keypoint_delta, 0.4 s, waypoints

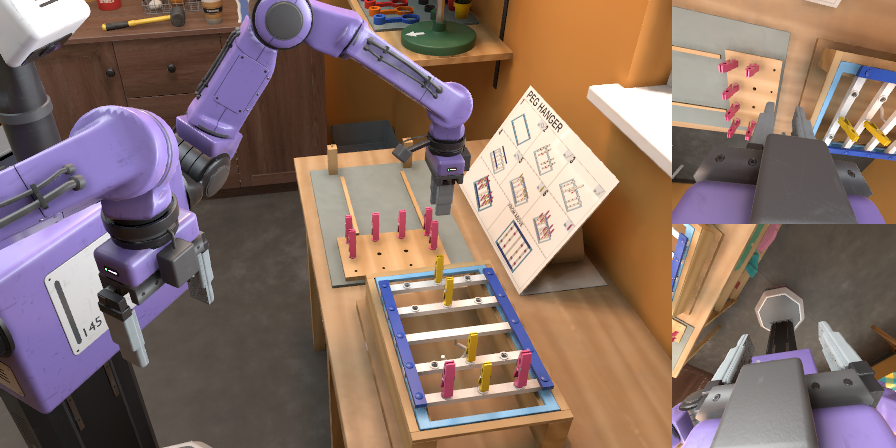R -191 486 476, 0 100 0, -51 0 -86, 94. L 187 713 1002, 0 100 0, 13 0 -99, 28. Base. Camera 910, -1 60 80, 100 2 0

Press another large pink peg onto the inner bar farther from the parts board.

R500500500 L507560574500500501500499501
